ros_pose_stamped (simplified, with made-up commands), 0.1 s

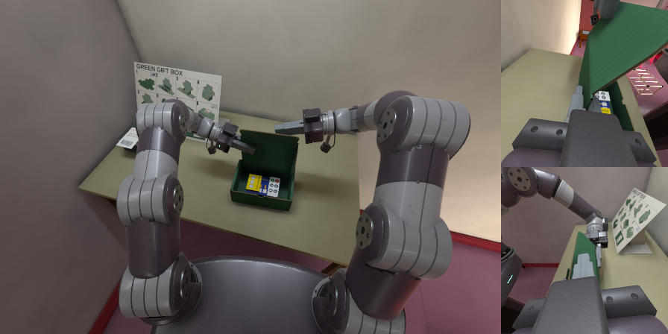R 490 -33 286, 0 96 -27, 100 0 1, 0. L 515 51 168, -13 -93 -34, -99 15 -2, 10. Base. Head 6 53. Camera 16 7 719, 60 6 -80, 10 -100 0
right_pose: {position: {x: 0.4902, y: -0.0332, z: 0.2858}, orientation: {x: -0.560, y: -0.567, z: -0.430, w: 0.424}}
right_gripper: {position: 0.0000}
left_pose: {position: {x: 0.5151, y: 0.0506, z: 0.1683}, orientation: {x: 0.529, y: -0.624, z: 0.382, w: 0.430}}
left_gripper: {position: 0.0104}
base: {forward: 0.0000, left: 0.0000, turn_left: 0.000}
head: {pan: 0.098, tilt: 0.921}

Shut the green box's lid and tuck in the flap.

right_pose: {position: {x: 0.4553, y: -0.0315, z: 0.2600}, orientation: {x: -0.577, y: -0.551, z: -0.437, w: 0.415}}
left_pose: {position: {x: 0.5126, y: 0.0505, z: 0.1666}, orientation: {x: 0.530, y: -0.627, z: 0.397, w: 0.410}}
left_gripper: {position: 0.0000}
base: {forward: 0.0001, left: -0.0001, turn_left: 0.000}
